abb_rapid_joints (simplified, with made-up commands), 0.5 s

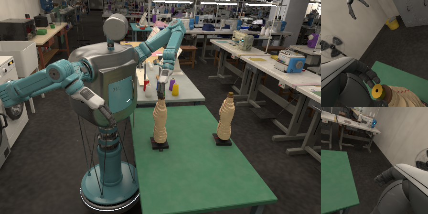R joints 140 95 -104 114 -81 76 -151, 418 -400 423, 0 31 -95, 100 0 0, 96, tips 15 -11 123, 21 103 125, 4 104 125. L joints 146 40 -131 131 109 -28 10, 372 79 344, 0 0 -100, -39 92 0, 37, tips 15 -21 124, 24 -72 125, 7 -73 125. Torso joints 298. Base. Camera 1009 -907 866, -48 75 -46, 83 56 4
T_ROB_R: MoveAbsJ [140.4,94.5,-104.5,114.4,-80.8,76.4,-151.3], v10, fine, tool0;
T_ROB_R: g_MoveTo 96.0;
T_ROB_R: Set_thumb [14.6,-10.9,123.4];
T_ROB_R: Set_index [21.3,103.1,125.1];
T_ROB_R: Set_middle [4.2,104.5,125.5];
T_ROB_L: MoveAbsJ [146.4,39.9,-130.9,131.5,108.9,-27.8,9.9], v10, fine, tool0;
T_ROB_L: g_MoveTo 37.0;
T_ROB_L: Set_thumb [14.8,-20.6,124.3];
T_ROB_L: Set_index [24.3,-72.3,125.2];
T_ROB_L: Set_middle [6.7,-73.0,124.8];
Set_torso [297.7];
Set_base [0.0,0.0,0.0];

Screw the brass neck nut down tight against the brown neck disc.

T_ROB_R: MoveAbsJ [140.4,94.6,-104.5,114.3,-80.8,76.4,-151.4], v10, fine, tool0;
T_ROB_R: Set_thumb [14.7,-11.5,123.7];
T_ROB_R: Set_index [21.3,104.6,124.9];
T_ROB_R: Set_middle [4.3,104.6,125.5];
T_ROB_L: MoveAbsJ [148.5,33.7,-125.8,140.7,73.7,-45.3,82.7], v80, fine, tool0;
T_ROB_L: g_MoveTo 37.1;
T_ROB_L: Set_thumb [15.2,-20.3,123.6];
T_ROB_L: Set_index [24.2,-71.7,125.2];
